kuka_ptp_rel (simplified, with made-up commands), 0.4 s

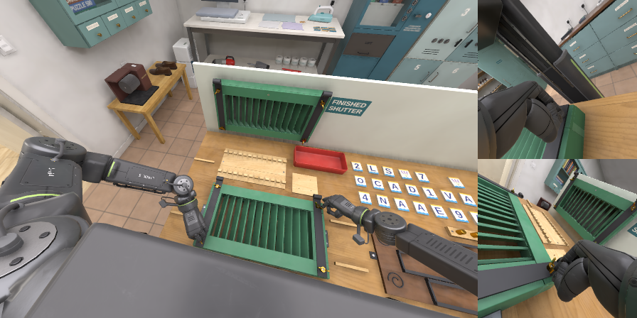R joints 24 74 -70 104 144 -9 -83, 395 -265 61, 11 26 -96, 72 64 25, 0, tips 18 37 68, 14 42 105, 5 36 62, -8 34 56, -19 32 50. L joints 63 59 -119 114 -65 55 67, 187 184 61, -21 -16 -96, 78 56 -27, 0, tips 18 -37 68, 15 -39 104, 5 -37 62, -9 -34 56, -19 -32 51. Torso joints 830. Base. Camera 122 16 690, 56 13 -82, 22 -98 0

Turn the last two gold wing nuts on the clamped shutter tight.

R: PTP_REL {A1 -2.05, A2 0.19, A3 -2.83, A4 7.71, A5 2.76, A6 21.48, A7 5.11}
R: SET_index({index_x 0.1, index_y -1.5, index_z -0.2})
L: PTP_REL {A1 1.75, A2 -8.61, A3 -0.56, A4 -2.51, A5 -2.62, A6 9.04, A7 -3.09}
